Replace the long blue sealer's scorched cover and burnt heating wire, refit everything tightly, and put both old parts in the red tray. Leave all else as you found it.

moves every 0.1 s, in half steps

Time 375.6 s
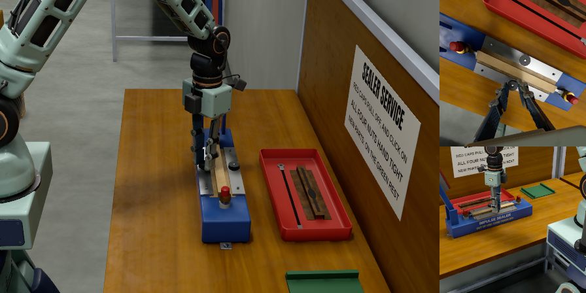C528 R494677568499600500563501422024e449548520

R502498500500616498500
R502498500500616498500
R502498500500616498500
R502498500500616498500
R502498500500618498500
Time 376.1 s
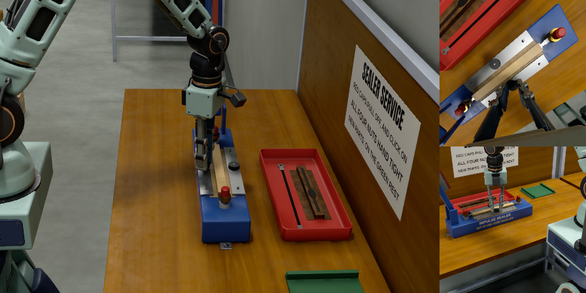C528 R494677568500600500459500409024e444547527

R502498500500616500500
R502498498500616500500
R502498498500614498500
R502498498500616500500
R502498498500616500500
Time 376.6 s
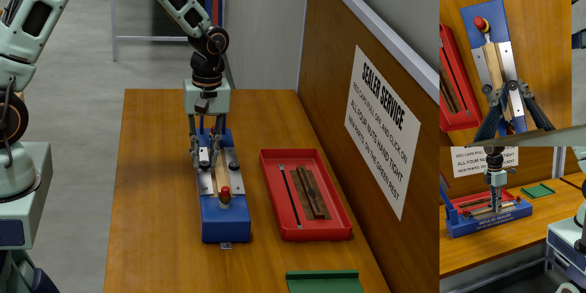C528 R494677568500600500400500495024e439546534

R502498498500618498500
R502500498500616500500
R502500498500608500500
R502498498500566500500
R502498498500524500500
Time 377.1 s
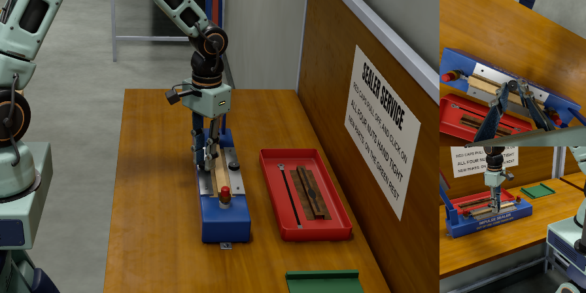C528 R494677568500600500430500572024e436547541

hold
hold
R502498500500480500510
R500498500500456500509
R500498498500424500500e515496475
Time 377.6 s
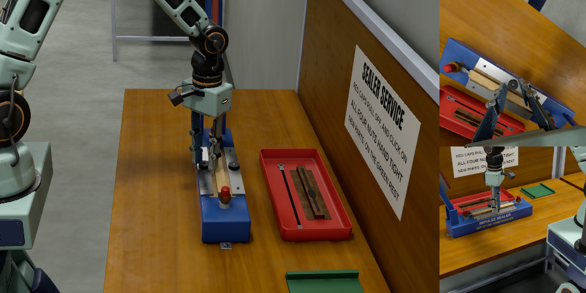C528 R494677568500600500416500555033e436547540

R498502500500398500500
R500502500500386500500
R498500500500382500500
R500500500500382500500
R500500498498382500500
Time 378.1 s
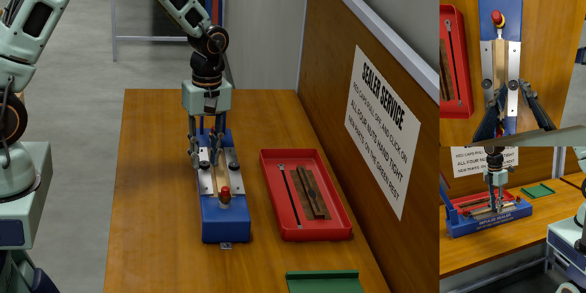C528 R494677568500600500412500452033e440546533

R500500500498384500500
R500500500500384500500
R500500500500384500500
R500500500498384500500
R498500500498384500500
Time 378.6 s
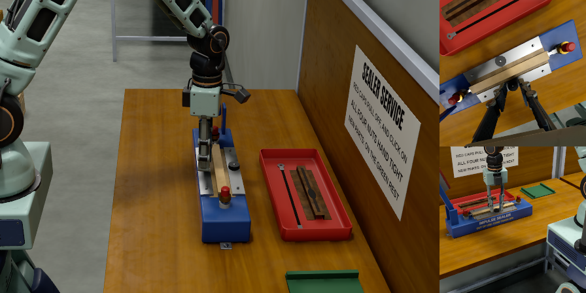C528 R494677568500600500503500400033e444547527

R500500500500384500500e522506469
R500500500500384500500
R502500500500382500500
R500500500498384500500
R500500500498384500500
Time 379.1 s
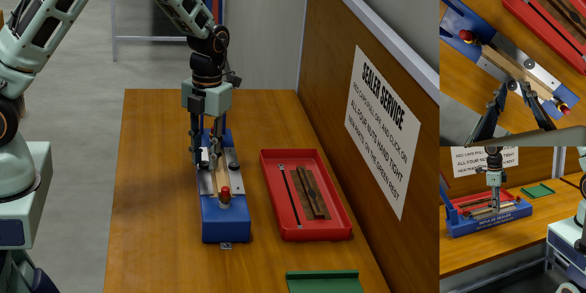C528 R495676568501600500590499457033e450548519

R500500500500382502500
R500502500500384502500
R500500498500384500500
R498500500500384500500
R500500500500382500500e526520464
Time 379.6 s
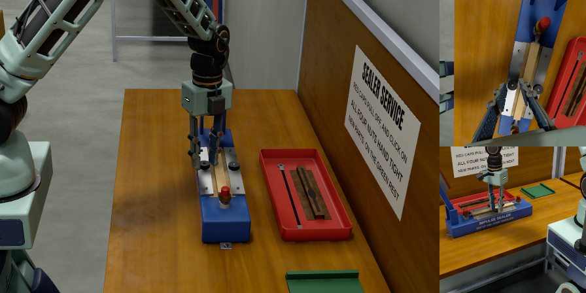C528 R494676568500600500579500562033e455552511

R500502500500384500500
R500500500500386500500
R498500500500382500500
R500502500500384500500
R500502500500390500500e530530466
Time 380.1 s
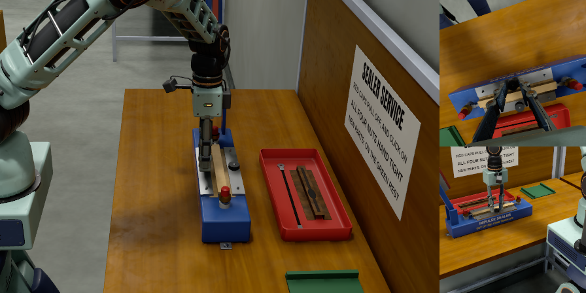C528 R494676568500600500482500598033e463558501

R500500500500432500500
hold
hold
hold
R500500500500520500467
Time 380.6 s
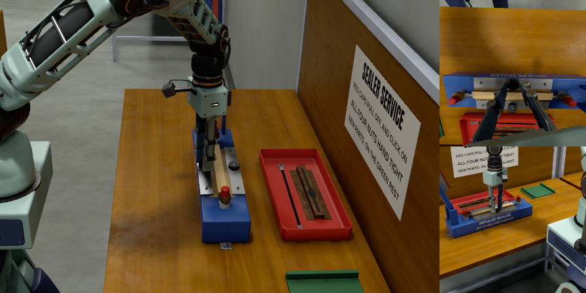C528 R494676568500600500464500593033e465560498

R500500500500542500500
R500500500500574500500
R500500500500602500500
R500500500500616500500
R500500500500616500500
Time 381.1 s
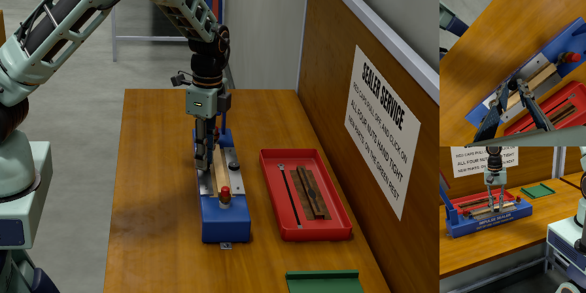C528 R494676568500600501546500589024e460555505

R500500500500616500500
R500500500500616500500
R502500500500616500500
R502500500500616500500
R502500500500618500500
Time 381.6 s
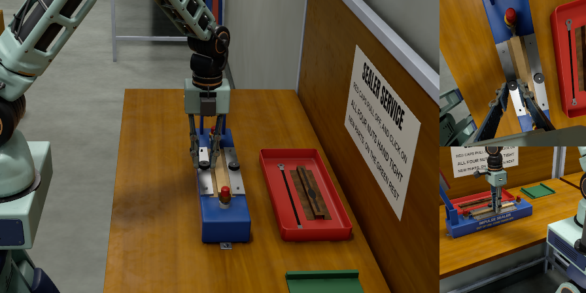C528 R494677568500600501600500499023e453550514

R502500500500616500500e482492527
R502500502500614498500
R502500502500614500500
R502500502500616500500
R502500500500616500500
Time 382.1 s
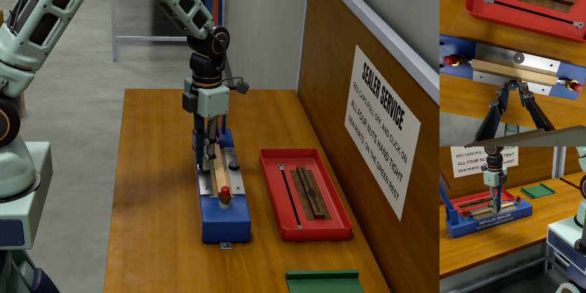C528 R494677568500600500545500411023e448548522

R502500500500616500500
R502500500500618500500
R502500500500616500500
R502500500500616500500
R502500500500618500500
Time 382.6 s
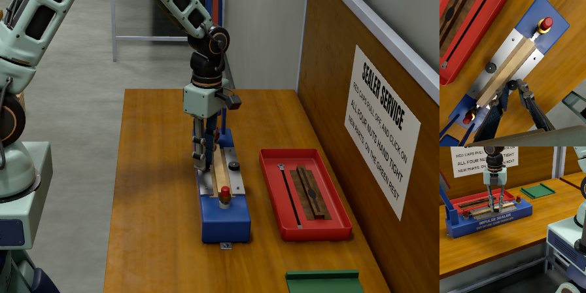C528 R494677568499600500440500420023e443547529

R502500500500618500500
R502500500500616498500
R502500500500616498500e487500519
R502500500500616500500
R502500498500618500500
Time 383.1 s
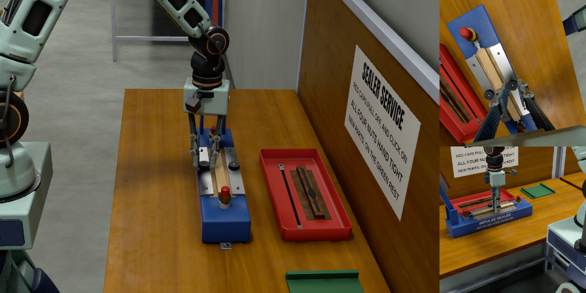C528 R494677568500600500401500517023e439547535

R502500500500616500500
R500500500500610500500
R500500500500568500500
R500500500500522500500
hold
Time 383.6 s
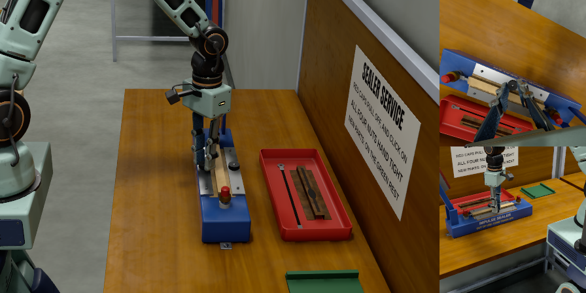C528 R494677568500600500431500572023e436547540

hold
R500500500500480500510
R500498500500458500500
R500498500500426500500
R500500500500398500500
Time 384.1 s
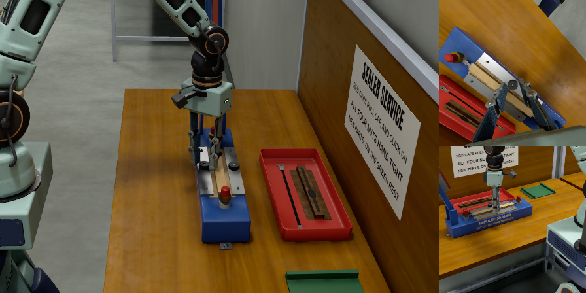C528 R494677568500600500407500538033e437547538

R500500500500386498500
R500500500500382498500
R500500498498384500500
R500500500498382500500
R500502500500384500500
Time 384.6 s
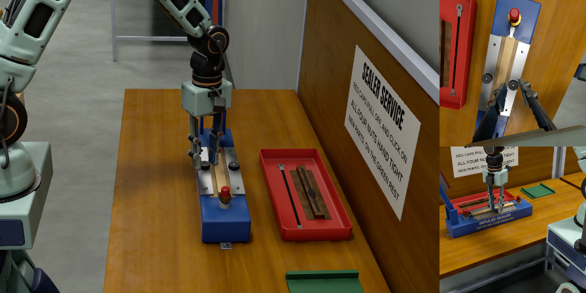C528 R494677568500600500425500434033e441546532

R500500500500384500500
R500500498498384500500
R500500500498384500500e520504471
R500500500500384500500
R502500500500382500500
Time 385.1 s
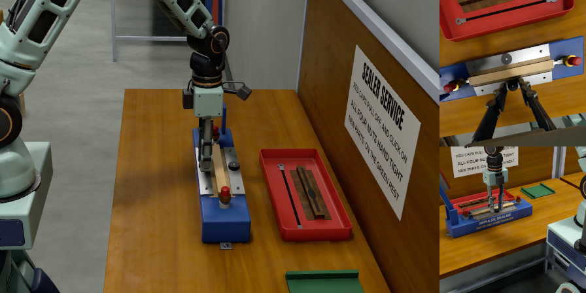C528 R495677568500600500525500403033e446547524

R500500500498386500500
R500500500498384500500
R500500500500384502500
R500500500500384502500
R500500500500384500500
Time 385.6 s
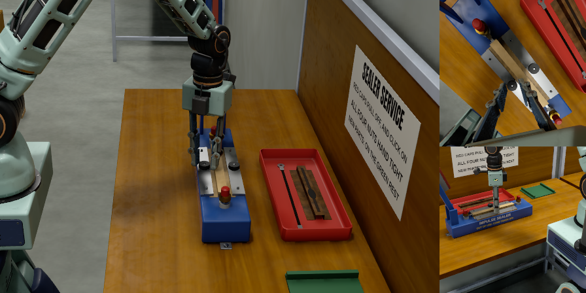C528 R495676568500600500597500478033e451549517

R498502500500384500500
R498500498500382500500
R500500500500384500500e526518464
R500500500500384500500
R500502500498386500500
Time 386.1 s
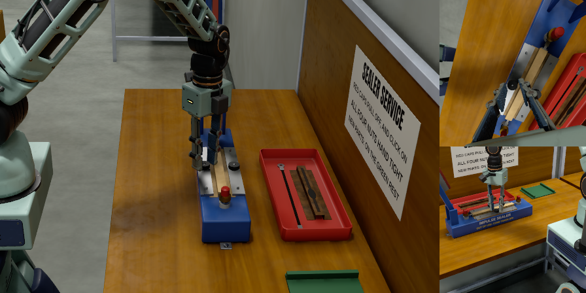C528 R494676568500600500564500577033e457553508

R500502500498384500500
R500500500500384500500
R500500500500384500500
R500502500500392500500
R500502500500434502500e521522477
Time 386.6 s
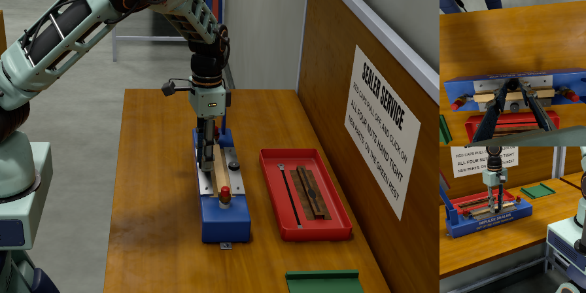C528 R495676568500600500466500594033e464559500

R500500500500476502500
R500500500500496500500
R500500500
R500500500500504500467
R500500500500520500500
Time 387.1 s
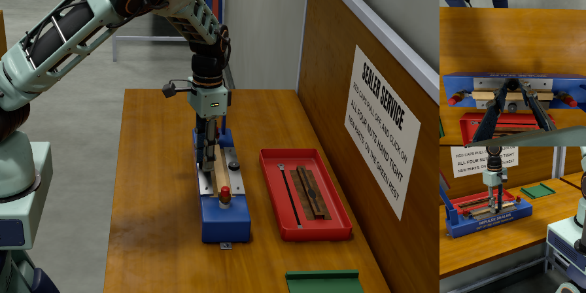C528 R495676568500600500465500594031e465561499

R500500500500542500500
R500500500500574500500
R500500500500602500500
R500500500500614498500
R500500500500616498500
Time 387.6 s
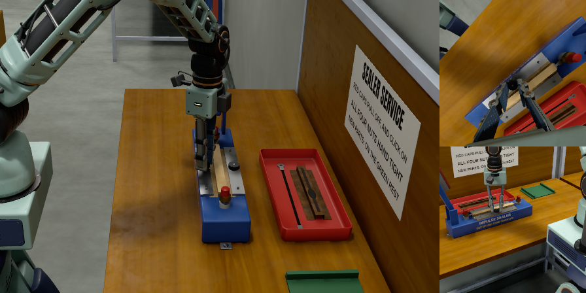C528 R494677568500600500546500589025e460555505

R500500500500616500500
R500500500500616500500
R500500500500618500500
R500500502500616498500
R502498502500616498500e479488525
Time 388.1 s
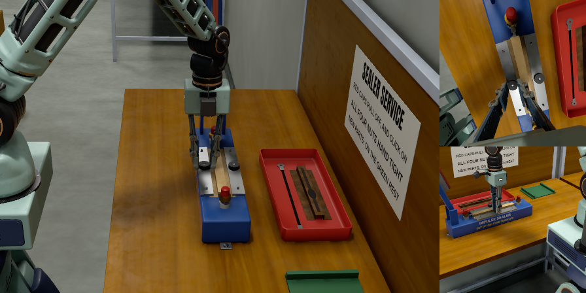C528 R494677568500600500600500499025e453550515

R502498502500616498500
R502498502500616498500
R502498502500616498500
R502498502500618498500
R502498502500618498500
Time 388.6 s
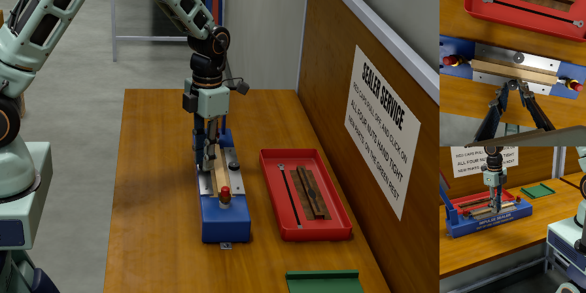C528 R494677568499600500544500410025e448548522

R502498502500616498500
R502498500500616498500
R504498500500618498500
R504498500500616498500
R502498500500616498500
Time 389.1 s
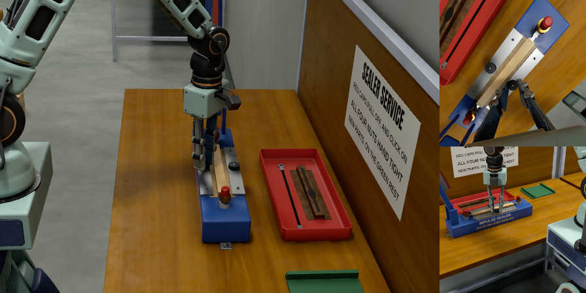C528 R494677568499600500441500419025e443547529

R502498500500616498500
R502498500500618500500
R502498500500618500500
R502498500500616498500
R502500500500616500500
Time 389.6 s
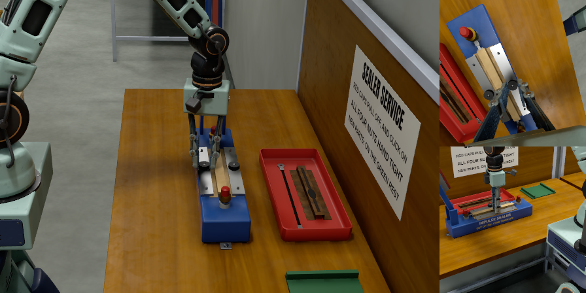C528 R494677568499600500401499517025e439547536

R502500500500618500500
R500500500500608500500
R500498500500568500500
hold
R500498500500504500500
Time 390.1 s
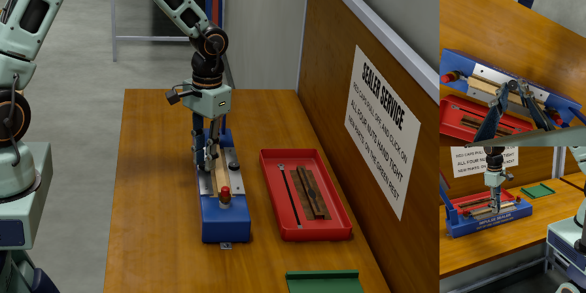C528 R494677568500600500431500572025e436547541

hold
hold
R500498500500480500510
R500498500500456500508
R500498500500424500500e513496475
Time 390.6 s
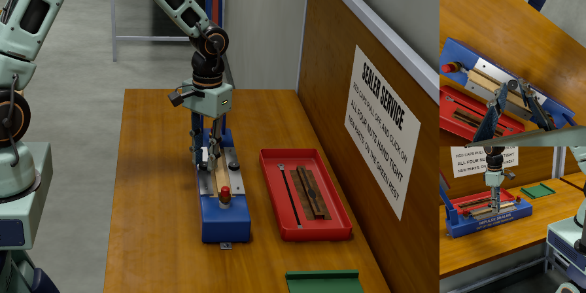C528 R494677568500600500416500555033e436547540

R500500500500398500500
R500500498500386500500
R500500500500384500500
R500500500500384498500
R500500500500384498500
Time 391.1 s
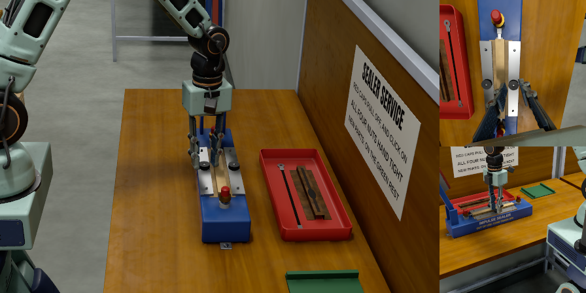C528 R495677568500600500412501453033e440547533

R498500498498382500500
R500500498498382500500
R500500500500384500500
R500500500500384500500
R500500500498384500500
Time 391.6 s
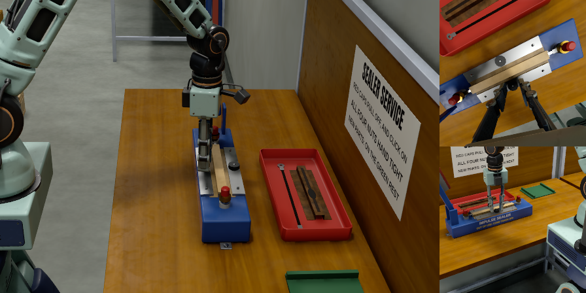C528 R494677568500600500503500400033e444547526

R500500500498382500500e522506471
R500500500500384500500
R500500500500386500500
R500500500498384500500
R500500500498382500500
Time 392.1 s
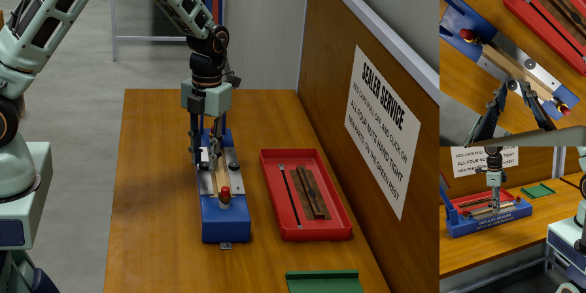C528 R494677568501600500591499458033e450548519

R500500500500386502500
R500502500500384502500
R500500500500384500500
R500500500500382500500
R500500500500384500500e528518464
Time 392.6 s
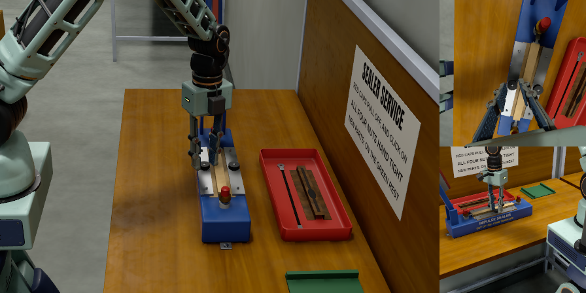C528 R494676568500600500579500561033e456552511

R500502500500386500500
R500500500500384500500
R498500500498382500500
R500500500500384500500
R500502500500394500500
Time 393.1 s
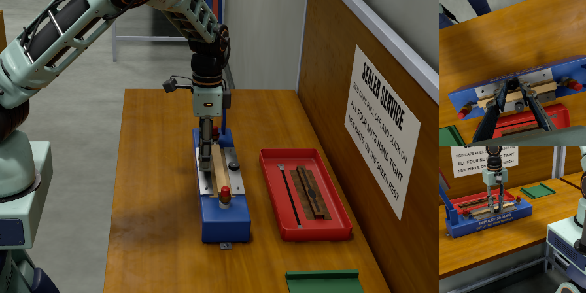C528 R495676568500600500482500598033e463558502

R500502498500434500500
R500500500500476500500
hold
hold
R500500500500520500467e498500502
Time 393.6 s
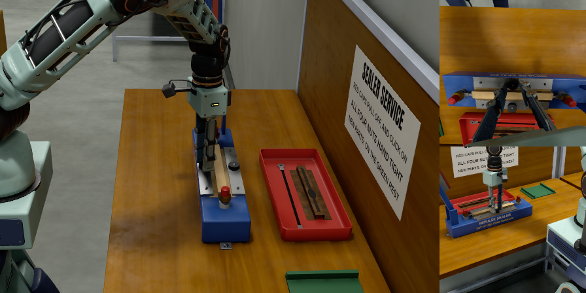C528 R495676568500600500464500593033e465560499

R500500500500544500500
R500500500500576500500
R500500500500602500500
R500500500500614500500
R500500500500618500500
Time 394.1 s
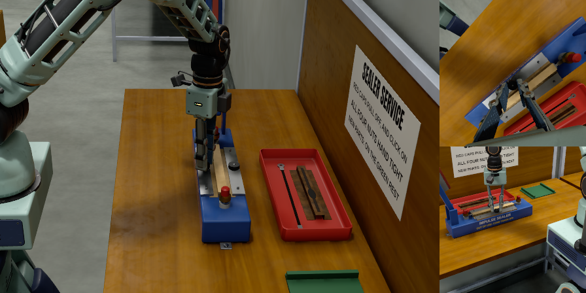C528 R494677568500600500546500589024e460555505

R500500500500616500500
R500500500500616498500
R500500502500616498500
R500500502500616498500
R502500502500614498500
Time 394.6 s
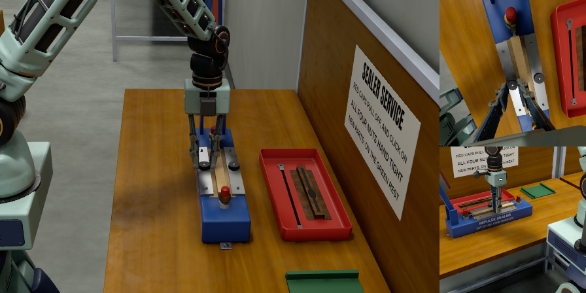C528 R494677568500600500600500500024e453550515

R502500502500616498500
R502500502500618498500
R502500502500616498500
R502500502500616498500
R502500502500614498500
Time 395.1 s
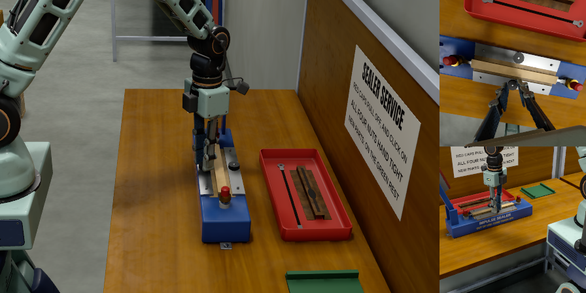C528 R494677568499600500544500410024e447548523

R504500502500614498500e485496519
R504500502500616498500
R504500500500618498500
R504500500500616498500
R504500500500614498500
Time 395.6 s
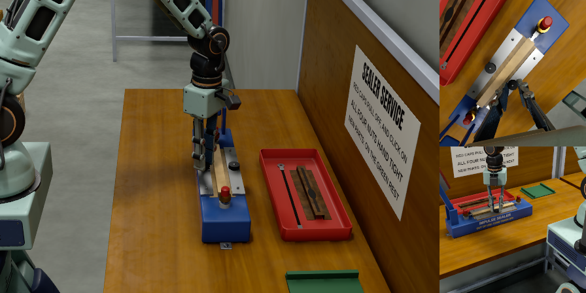C528 R494677568499600500441500419024e443547529

R504500500500616498500
R502500500500618500500
R502500500500616500500
R502500500500618498500
R502500500500616500500
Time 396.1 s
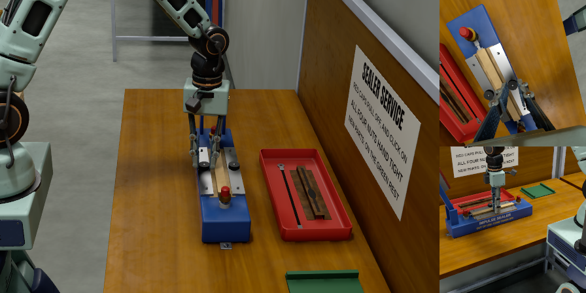C528 R494677568500600500401500517024e439547536

R502500500500616500500
R502500500500610500500
R500500500500568500500
hold
hold
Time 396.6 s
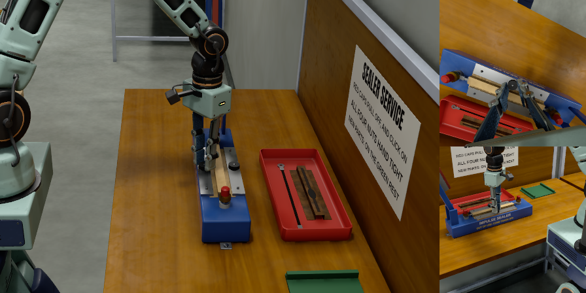C528 R494677568500600500431500572024e436547541

hold
R500500500500480500510
R500500500500458500509
R500500500500426500500
R500500500500398500500
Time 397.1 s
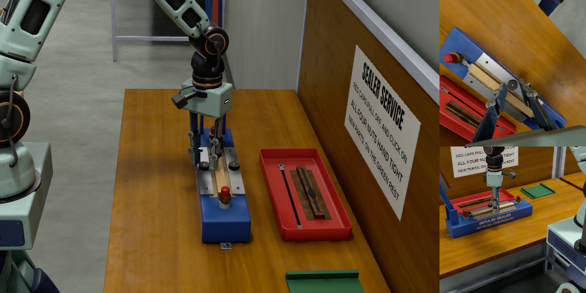C528 R494677568500600500407500537034e437547539

R500498500500384500500
R500498500500384500500
R500500500500382500500
R500500498500382500500e520498471
R500500498500384500500
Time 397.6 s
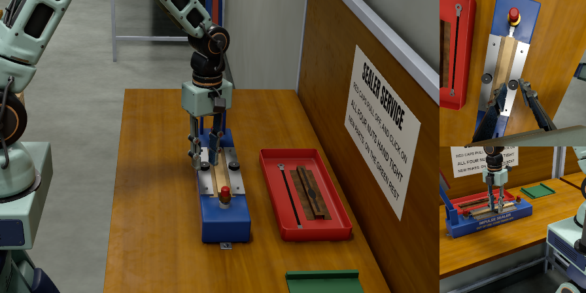C528 R494677568500600500424500434033e441547532

R500500500500384500500
R500502500500382500500
R500500500500382500500
R500500500500382500500
R500500500500384500500
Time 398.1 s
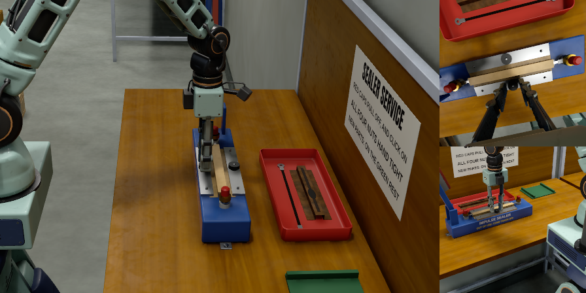C528 R494677568500600500525500403033e446547525

R500500500498384500500
R500500500498384500500
R500500500500382500500e522508467
R500500498500384500500
R500500498500384500500
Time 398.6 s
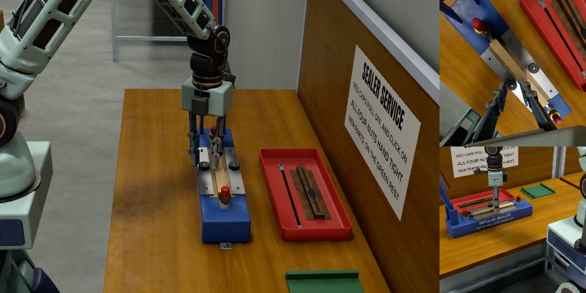C528 R495677568500600500597500478034e451549517

R500500502500382500500
R500500500500382500500
R500500500500382500500
R500500500498382500500
R500500500498384500500e528524464
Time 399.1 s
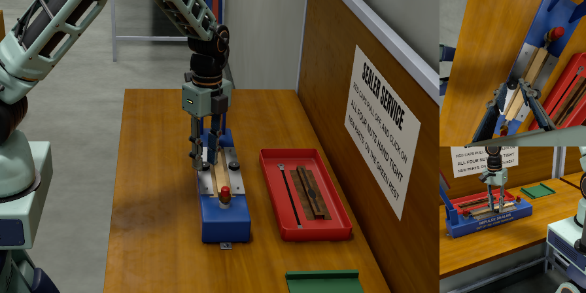C528 R495676568500600500563500577034e457552509

R500500500500384500500
R500502498500384502500
R498502500500384502500
R500502502500390500500
R500500500500432500500
